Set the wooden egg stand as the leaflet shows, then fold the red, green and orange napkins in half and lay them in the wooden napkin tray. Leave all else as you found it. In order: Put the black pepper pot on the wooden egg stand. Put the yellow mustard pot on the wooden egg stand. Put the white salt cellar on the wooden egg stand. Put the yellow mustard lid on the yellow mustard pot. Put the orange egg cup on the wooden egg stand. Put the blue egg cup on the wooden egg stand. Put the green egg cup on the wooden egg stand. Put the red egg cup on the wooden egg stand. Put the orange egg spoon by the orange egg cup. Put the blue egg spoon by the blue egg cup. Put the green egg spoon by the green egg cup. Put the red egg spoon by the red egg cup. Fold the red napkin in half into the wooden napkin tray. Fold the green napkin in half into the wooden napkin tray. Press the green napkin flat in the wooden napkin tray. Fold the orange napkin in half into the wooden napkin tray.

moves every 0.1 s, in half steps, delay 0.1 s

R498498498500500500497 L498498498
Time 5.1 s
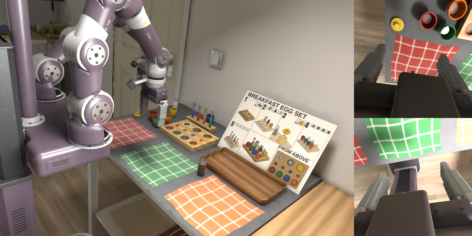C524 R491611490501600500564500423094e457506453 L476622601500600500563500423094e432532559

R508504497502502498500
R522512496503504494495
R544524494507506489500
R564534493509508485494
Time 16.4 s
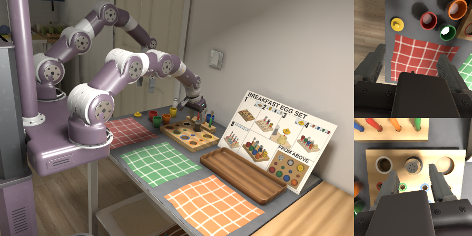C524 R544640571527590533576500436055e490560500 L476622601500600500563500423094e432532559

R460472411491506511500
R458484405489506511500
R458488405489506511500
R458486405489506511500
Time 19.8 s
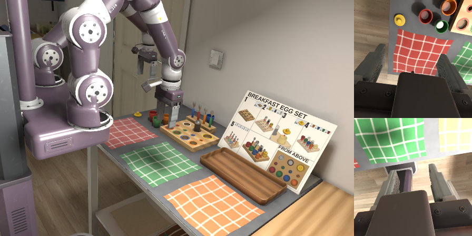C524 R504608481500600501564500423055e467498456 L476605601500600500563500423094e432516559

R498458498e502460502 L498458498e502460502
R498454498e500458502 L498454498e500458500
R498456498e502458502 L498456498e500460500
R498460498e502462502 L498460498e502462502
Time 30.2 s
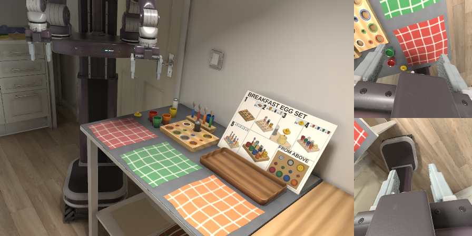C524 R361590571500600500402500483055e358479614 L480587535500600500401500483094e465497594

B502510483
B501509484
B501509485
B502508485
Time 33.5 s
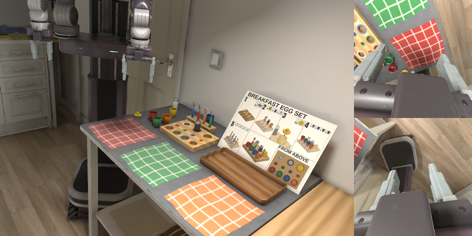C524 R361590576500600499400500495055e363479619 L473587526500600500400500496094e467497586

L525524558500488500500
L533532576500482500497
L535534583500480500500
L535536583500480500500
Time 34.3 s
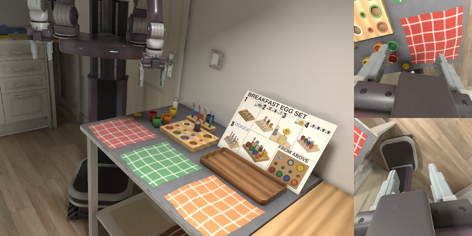C524 R361590576500600500400500496055e363479619 L487602556499600499404499470085e475489596

L533536582500482498500
L535536581500480498496
L535536583502480500500
L535538583502480500497
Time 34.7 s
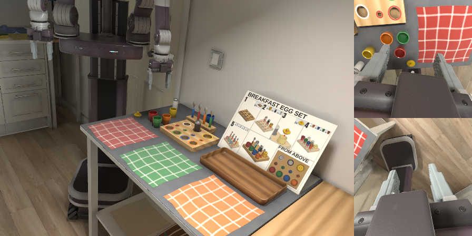C524 R361590576500600500400500495055e363479619 L494610574500600499410499457081e482489599

L535538583500480500500
L535538583500480500500
L533536583502480498500
L535538583502480498496
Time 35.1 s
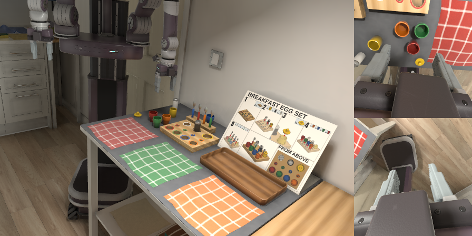C524 R361590576500600500400500496055e363479619 L502618591499600499417499444078e492493602

L533538583500480500500
L533538583500480500500
L535538581500482500500
L535540579502482498496
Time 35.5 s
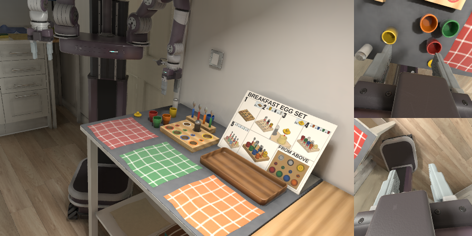C524 R361590576500600500400500495055e363479619 L510627609499600500426499432074e507500609

L530548572502482498500
L525558560502484498500
L515566537
L505564514
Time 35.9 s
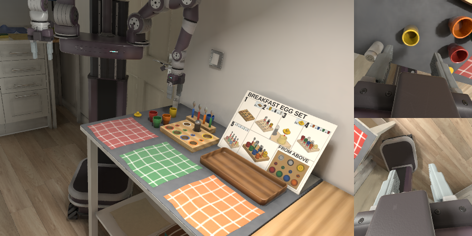C524 R361589576500600499400500496055e363479619 L516638623499600500435499424070e521510619

L500550502500500498500
L498534500
L498516500
hold
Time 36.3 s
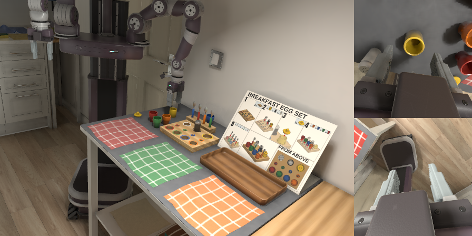C524 R361589576500600499400500495055e363479619 L516649623500600500435500424070e526522619

hold
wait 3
L500496500
hold
hold
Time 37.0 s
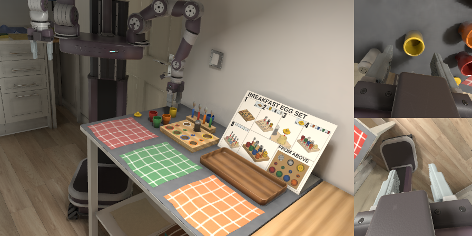C524 R361589576500600499400500495055e363479619 L516648623500600500435500424070e526523619

hold
L498514498500500500497
L498530496500500500492
L498538496
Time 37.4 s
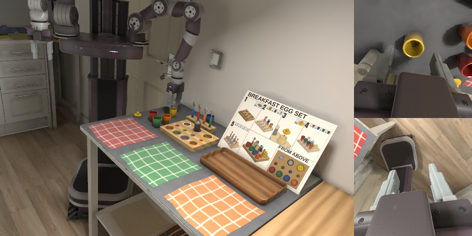C524 R361589576500600499400500495055e363479619 L516651623500600500435500424062e526524619

L498536498500500500496
L498530500
L498522502
hold
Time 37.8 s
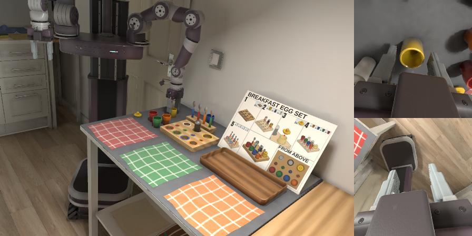C524 R361589576500600499400500496055e363479619 L516658622500600500435500424058e528532617

hold
L498498500
L498500500500500500460
L498498502500500500460
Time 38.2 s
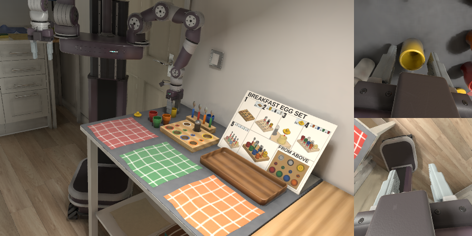C524 R361589576500600499400500495055e363479619 L516659622500600500435500424058e528534617

L498498502500500500460
L498500500500500500490
L498498500500500500490
L498498500500500500490
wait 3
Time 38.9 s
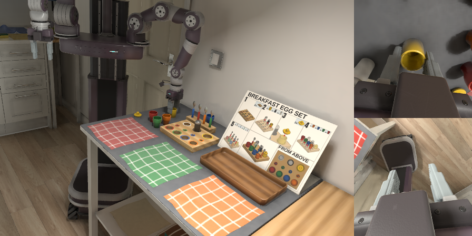C524 R361589576500600499400500496055e363479619 L516659622500600500435500424041e528534617

hold
hold
L498498502
hold
L498498504
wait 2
L498498500
L498494500
L498480496
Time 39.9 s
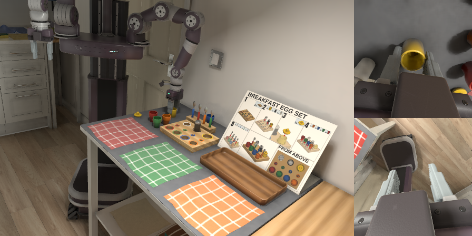C524 R361589576500600499400500496055e363479619 L516659623500600500435500424041e528534617

L499460490
L502434480
L505416469
L516424450500506500500
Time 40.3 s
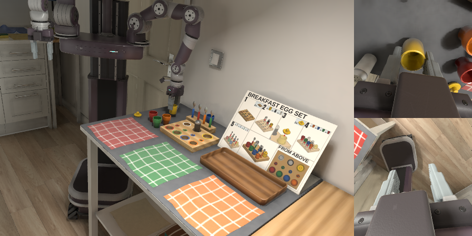C524 R361589576500600499400500495055e363479619 L517651620500600500435500424041e525525616

L530442433500514500500
L541460420500518500500
L549470416498516500500
L553476415498516500500
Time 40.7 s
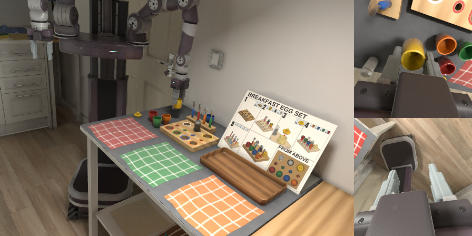C524 R361590576500600499400500495055e363479619 L522638607500600500429500429041e517512610

L555480415500514500500
L557488419
L560494423
L562498423
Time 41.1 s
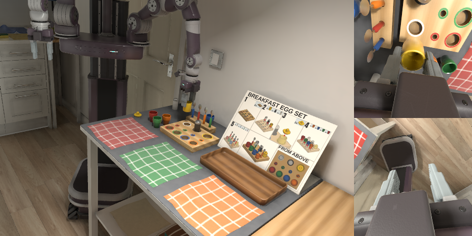C524 R361589576500600499400500495055e363479619 L534634589499600501423500436041e515513604

L564498422
L564498422
L562500423
L558514429
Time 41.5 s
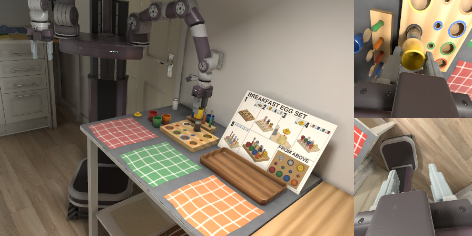C524 R361589576500600499400500496055e363479619 L548634572499600501423500436041e517522599

L553530437
L533548461
L513560485
L500552498
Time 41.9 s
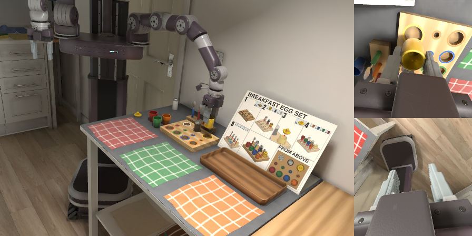C524 R361589576500600499400500495055e363479619 L558640559499600501423500436041e519540594

L496536502
L496516504
hold
L498498502
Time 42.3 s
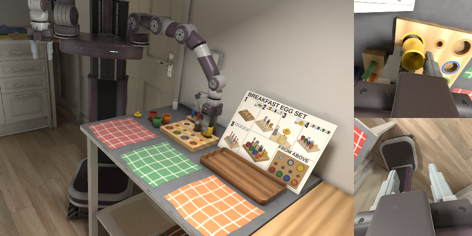C524 R361590576500600499400500496055e363479619 L559649558499600500423500436041e519548594

hold
hold
L500500502
L500502502
L500504502
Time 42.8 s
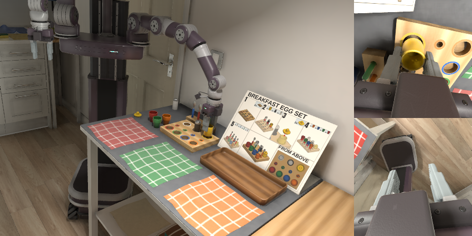C524 R361590576500600499400500495055e363479619 L559649558499600500423500436041e519548594

L498504502
L498506502
L498506502
L498506502
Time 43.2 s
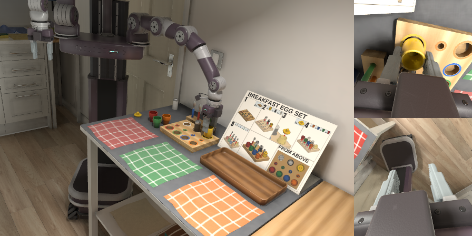C524 R361590576500600499400500495055e363479619 L559651558499600500423500436041e519550594

L498506502
L498506502
L498506500
L498506500
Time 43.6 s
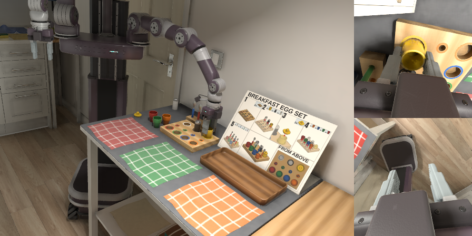C524 R361590576500600499400500496055e363479619 L559653558499600500423500436041e519552594

L496506502
L496508502
L498508502
L500506502
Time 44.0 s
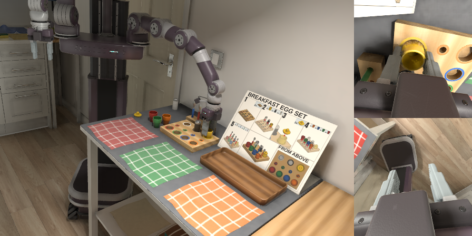C524 R361590576500600499400500496055e363479619 L559655558499600500423500436041e519554594

L498504502
L498496502
hold
hold
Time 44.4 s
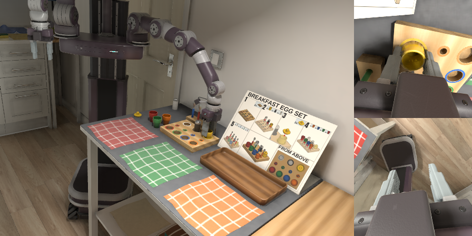C524 R361590576500600499400500496055e363479619 L559656558500600500423500436041e519555594

hold
hold
hold
L498498502500500500519
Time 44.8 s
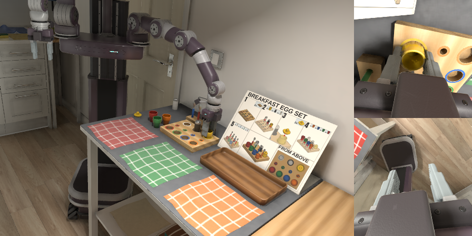C524 R361590576500600499400500495055e363479619 L559656558499600500423500436041e519555594

hold
hold
hold
L496496502
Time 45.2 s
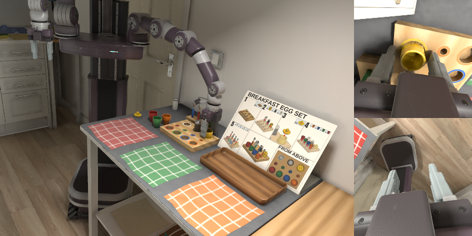C524 R361590576500600499400500496055e363479619 L559656558499600500423500436060e519555594

L496482502
L498464502
L498438502
L495418506
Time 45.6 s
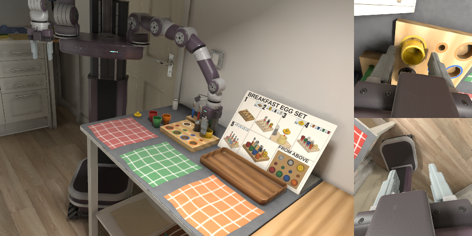C524 R361590576500600500400500495055e363479619 L559651558500600500423500436060e519551594

L478420526
L460440550500500500500
L449462565
L442480573
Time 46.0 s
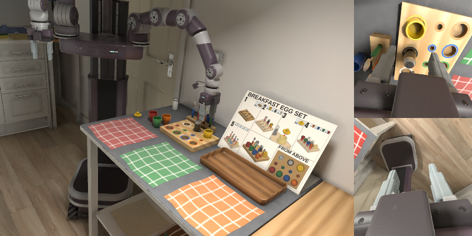C524 R361590576500600500400500496055e363479619 L553637565501600499423500436060e518531596

L440492577
L440494577
L438494576
L438494577
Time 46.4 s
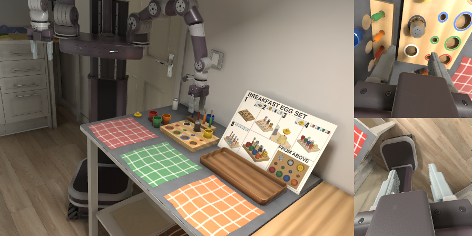C524 R361590576500600500400500496055e363479619 L541635581500600499423500436060e516518601

L438494577
L438494577
L440494579
L445494581
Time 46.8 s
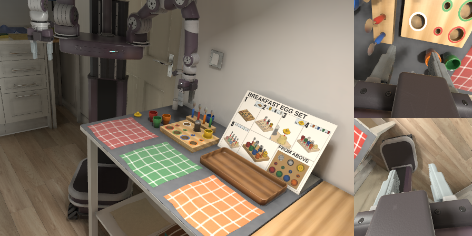C524 R361590576500600500400500496055e363479619 L528634597500600499423500436060e514511607

L455496584502496502500
L467500587500488502500
L482502592500482500500
L492502595500478500500
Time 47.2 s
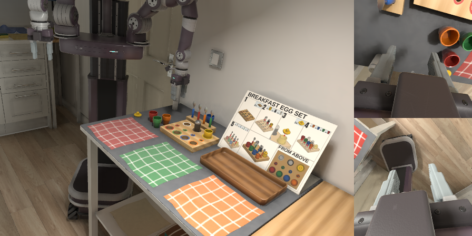C524 R361590576500600500400500496055e363479619 L520634615500600499427499432060e516508615

L496504597502478500500
L498506595502478500500
Re500500502 L500504594502478500500e530508588
L500504594502478500500
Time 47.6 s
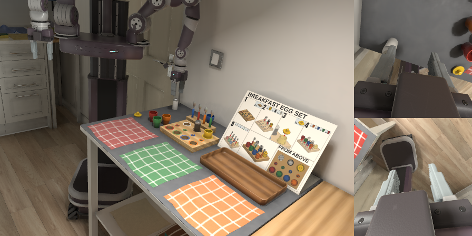C524 R361589576500600500400500496055e363479619 L520636635500600499439499421060e522509633

L497516579502480500500
L499530554502486500500
L500534528502492500500
L501530510
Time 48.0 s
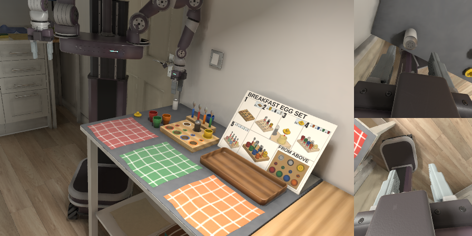C524 R361589577500600499400500496055e363479619 L519640650500600499449499414060e527513650

L498518502
L498506500
hold
hold
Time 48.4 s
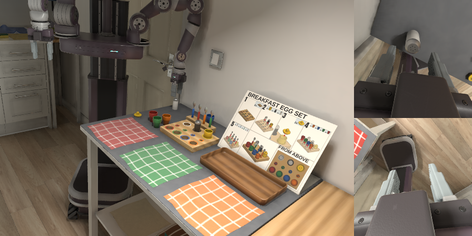C524 R361589576500600499400500495055e363479619 L520644651500600500450500414060e529518651

L500516500500500500496
L500536498500500500491
L500544498
L498540498500500500497
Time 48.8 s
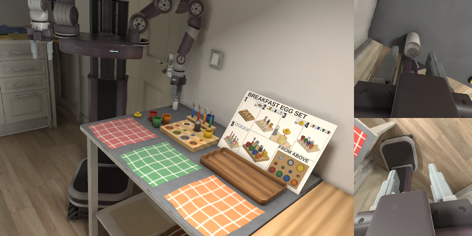C524 R361589576500600499400500495055e363479619 L520649650500600500450500414051e530522651

L498532500
L500498500500500500460
L500500500500500500460
L500500500500500500469
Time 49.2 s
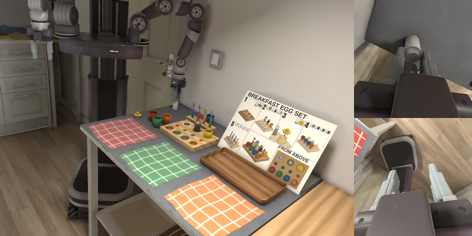C524 R361589576500600499400500495055e363479619 L520651650499600500450499414031e532526651

hold
hold
L498484496500500498500
L497466486500502498500
L497460460500508498500
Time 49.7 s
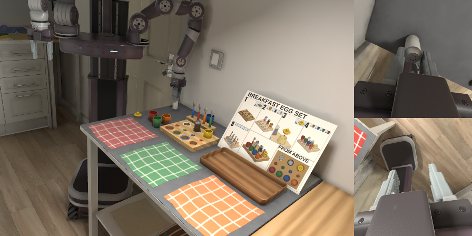C524 R361589576500600499400500496055e363479619 L520649649500600500450500414031e531525650

L496464432500514500500
L497476414500520500500
L498486406500524500500
L500490404500524500500
